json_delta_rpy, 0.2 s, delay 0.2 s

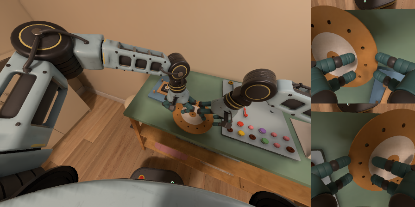R 370 -193 53, 6 21 -98, 28 94 22, 32, tips 19 -27 111, 19 21 109, -19 21 108, -19 -27 111. L 405 -74 54, -6 -21 -98, 27 94 -22, 31, tips 19 27 111, 19 -20 109, -19 -20 108, -19 27 111. Base. Camera 127 6 458, 60 6 -80, 11 -99 0

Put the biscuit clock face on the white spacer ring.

{"right": {"position": {"x": 0.0, "y": 0.5, "z": 6.6}, "grip": 0.31, "thumb": {"thumb_x": 0.0, "thumb_y": -2.1, "thumb_z": 0.1}, "index": {"index_x": 0.0, "index_y": 1.3, "index_z": 0.4}, "middle": {"middle_x": 0.0, "middle_y": 1.4, "middle_z": 0.4}, "ring": {"ring_x": 0.0, "ring_y": -1.1, "ring_z": 0.1}}, "left": {"position": {"x": 0.7, "y": 0.4, "z": 7.0}, "grip": 0.31, "index": {"index_x": 0.0, "index_y": -2.1, "index_z": 0.6}, "middle": {"middle_x": 0.0, "middle_y": -1.1, "middle_z": 0.6}, "ring": {"ring_x": 0.0, "ring_y": 1.0, "ring_z": -0.1}}}
